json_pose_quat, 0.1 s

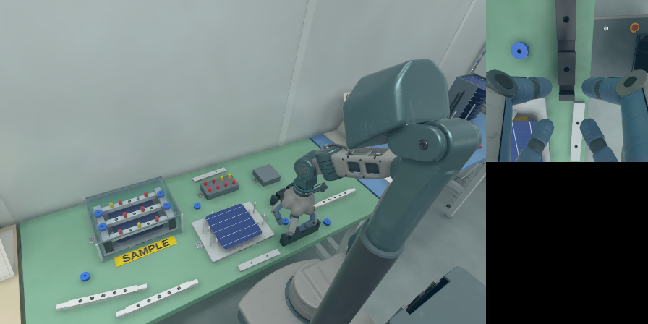R 288 -103 106, 0 1 -100, -69 73 1, 52, tips 0 -36 158, 36 0 158, 0 35 158, -36 0 157. Base. Camera -150 453 921, 62 -45 -64, -52 -85 10
{"arm": {"position": [0.288, -0.103, 0.106], "rotation": [0.001, -0.368, 0.930, 0.006], "gripper": 0.052, "thumb": [0.000, -0.036, 0.158], "index": [0.036, 0.000, 0.158], "middle": [0.000, 0.035, 0.158], "ring": [-0.036, 0.000, 0.157]}, "base": [0.000, 0.000, 0.000]}

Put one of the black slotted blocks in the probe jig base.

{"arm": {"position": [0.289, -0.154, 0.097], "rotation": [-0.001, -0.371, 0.928, 0.000], "index": [0.035, 0.000, 0.158], "middle": [0.000, 0.036, 0.158], "ring": [-0.035, 0.000, 0.158]}}
